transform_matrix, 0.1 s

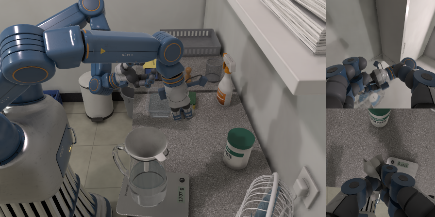R 612 -132 256, 24 0 -97, 5 -100 1, 0, tips 0 -9 116, 16 6 119, -17 5 118. L 503 48 300, 79 -33 52, -57 -7 82, 40, tips 0 32 116, 15 -31 118, -15 -30 118. Camera 523 -755 782, 4 77 -63, 100 -5 0
right matrix: 0.970 0.054 0.238 0.612 0.056 -0.998 0.001 -0.132 0.238 0.013 -0.971 0.256; gripper: 0.000; thumb: 0.000 -0.009 0.116; index: 0.016 0.006 0.119; middle: -0.017 0.005 0.118
left matrix: 0.234 -0.571 0.787 0.503 0.941 -0.069 -0.330 0.048 0.243 0.818 0.521 0.300; gripper: 0.040; thumb: 0.000 0.032 0.116; index: 0.015 -0.031 0.118; middle: -0.015 -0.030 0.118

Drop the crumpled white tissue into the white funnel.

right matrix: 0.965 0.002 0.263 0.583 0.005 -1.000 -0.009 -0.166 0.263 0.010 -0.965 0.289; thumb: 0.000 -0.002 0.112; index: 0.015 0.003 0.117; middle: -0.015 -0.003 0.113
left matrix: 0.234 -0.570 0.787 0.503 0.942 -0.069 -0.330 0.047 0.243 0.818 0.521 0.300; thumb: 0.000 0.033 0.116
